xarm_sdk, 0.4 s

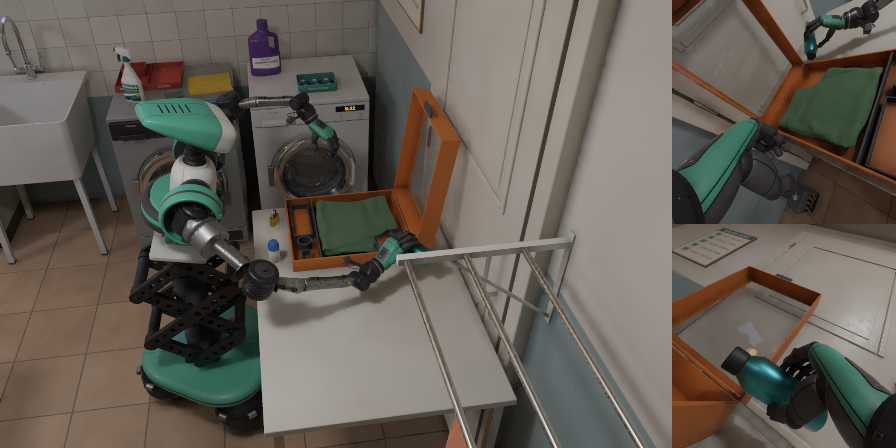R 751 -211 113, 81 45 -38, 30 25 92, 50, tips 16 13 124, 21 78 125, 4 78 125, -13 78 122, -27 83 109. L 515 260 203, 0 -1 -100, -84 54 -1, 31, tips 15 -24 124, 21 -70 125, 4 -70 125, -12 -70 121, -28 -72 109. Base. Camera 370 -1726 1418, 7 78 -62, 99 -10 -1
right.set_servo_cartesian([751.2, -211.0, 113.4, 112.4, 3.9, 120.5])
right.set_gripper_position(443)
right.move_thumb(15.6, 13.1, 124.4)
right.move_index(21.0, 77.9, 125.2)
right.move_middle(4.2, 78.3, 125.2)
right.move_ring(-12.7, 77.7, 121.9)
right.move_little(-27.5, 82.9, 109.4)
left.set_servo_cartesian([515.0, 260.4, 202.8, -179.6, -0.5, -122.9])
left.set_gripper_position(277)
left.move_thumb(15.2, -23.7, 123.9)
left.move_index(21.0, -69.7, 125.3)
left.move_middle(4.5, -70.3, 125.0)
left.move_ring(-12.3, -70.2, 121.4)
left.move_little(-27.6, -72.2, 108.8)
base.move(0.0, 0.0, 0.0)

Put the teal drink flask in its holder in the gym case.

right.set_servo_cartesian([754.4, -211.6, 114.7, 110.3, 7.1, 122.9])
right.set_gripper_position(312)
right.move_thumb(16.3, 49.3, 114.4)
right.move_index(20.5, 57.8, 121.2)
right.move_middle(4.7, 67.1, 122.8)
right.move_ring(-11.8, 72.0, 120.9)
left.set_servo_cartesian([514.8, 260.4, 202.8, -179.6, -0.5, -122.9])
left.set_gripper_position(276)
left.move_thumb(15.4, -23.6, 123.9)
left.move_index(21.0, -69.9, 125.3)
left.move_middle(4.5, -70.5, 125.1)
left.move_ring(-12.3, -70.3, 121.4)
left.move_little(-27.6, -72.3, 108.9)
base.move(0.2, 0.1, 0.0)
